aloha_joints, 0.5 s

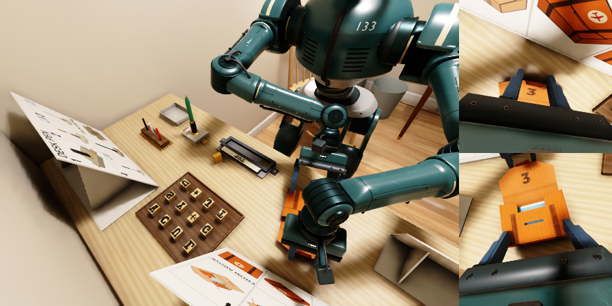R joints 84 -1 -106 104 -141 80 99, 422 117 40, 62 18 -76, 28 -96 0, 96. L joints 74 25 -76 68 -110 89 57, 586 168 33, 9 3 -100, 28 -96 0, 42. Torso joints 335. Base. Camera 803 174 570, -52 -46 -72, -60 79 -8
[1.298, 0.442, -1.322, 1.193, -1.927, 1.551, 0.996, 0.38, 1.462, -0.017, -1.842, 1.809, -2.463, 1.400, 1.734, 0.87, 0.335, 0.000, 0.000, 0.000]

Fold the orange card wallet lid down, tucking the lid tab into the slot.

[1.320, 0.430, -1.298, 1.166, -1.847, 1.636, 0.970, 0.38, 1.455, -0.015, -1.849, 1.799, -2.463, 1.389, 1.731, 0.87, 0.335, 0.000, 0.000, 0.000]
